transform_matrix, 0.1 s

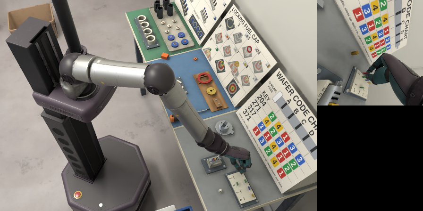R 740 31 56, 47 -37 -80, 77 61 17, 0, tips 15 39 124, 17 51 125, 7 44 67, -10 41 60, -21 40 54. Base. Camera 674 -592 1275, -25 53 -81, 92 40 -3
matrix: -0.423 0.775 0.470 0.740 0.701 0.609 -0.372 0.031 -0.574 0.172 -0.800 0.056; gripper: 0.000; thumb: 0.015 0.039 0.124; index: 0.017 0.051 0.125; middle: 0.007 0.044 0.067; ring: -0.010 0.041 0.060; little: -0.021 0.040 0.054
base: 0.000 0.000 0.000

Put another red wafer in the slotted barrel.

matrix: -0.424 0.775 0.468 0.714 0.701 0.608 -0.372 0.034 -0.573 0.171 -0.801 0.089; thumb: 0.015 0.046 0.122; index: 0.018 0.045 0.124
